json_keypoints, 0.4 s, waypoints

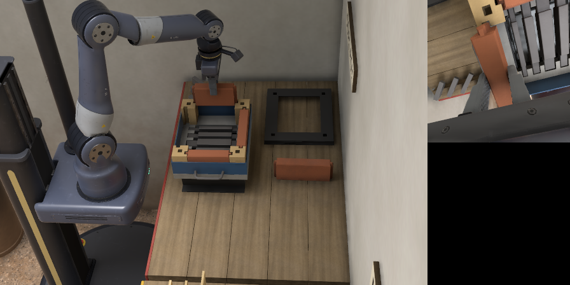R 382 242 223, 0 1 -100, 1 -100 -1, 28. Base. Camera 642 -1259 1465, -13 71 -69, 99 11 -8
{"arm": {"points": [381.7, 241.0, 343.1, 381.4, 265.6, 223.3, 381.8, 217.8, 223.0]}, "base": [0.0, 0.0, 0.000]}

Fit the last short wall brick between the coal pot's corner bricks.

{"arm": {"points": [382.1, 241.0, 337.9, 381.8, 251.6, 218.0, 382.0, 231.6, 217.9]}, "base": [0.0, 0.1, 0.000]}
